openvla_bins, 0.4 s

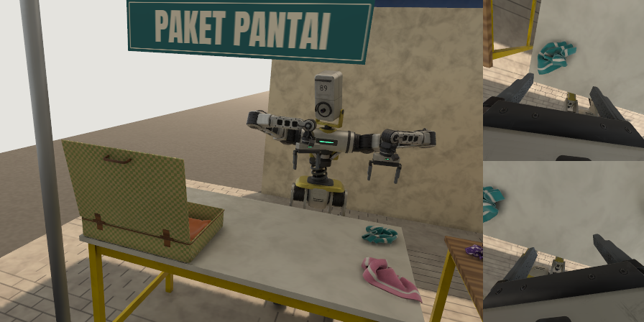R 324 30 1694, -4 98 20, -97 1 -23, 110. L 670 87 1610, -6 96 28, -97 -12 19, 110. Base. Camera 808, 6 -96 -28

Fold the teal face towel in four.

129 128 128 128 128 128 254 129 128 128 128 128 128 255 145 127 109
